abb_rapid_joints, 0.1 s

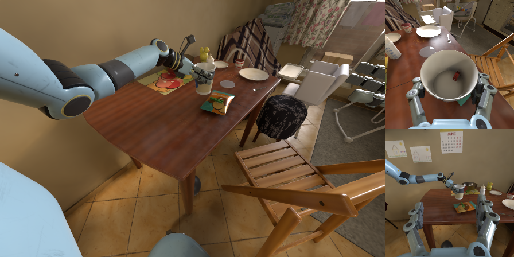R joints 33 2 68 92 -90 99, 551 -25 293, 1 100 1, 100 -1 0, 104. L joints 20 32 71 75 -48 126, 638 401 157, 77 -40 -49, -46 -89 1, 87. Torso joints 494. Camera 135 53 424, 54 46 -71, 65 -76 0
T_ROB_R: MoveAbsJ [32.9,1.6,67.6,92.0,-90.2,99.4], vmax, fine, tool0;
T_ROB_R: g_MoveTo 103.9;
T_ROB_L: MoveAbsJ [20.4,31.9,71.1,74.9,-48.2,126.3], vmax, fine, tool0;
T_ROB_L: g_MoveTo 87.1;
Set_torso [493.8];

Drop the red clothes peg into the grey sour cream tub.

T_ROB_L: MoveAbsJ [22.1,32.9,64.0,75.0,-41.7,126.9], vmax, fine, tool0;
T_ROB_L: g_MoveTo 76.6;
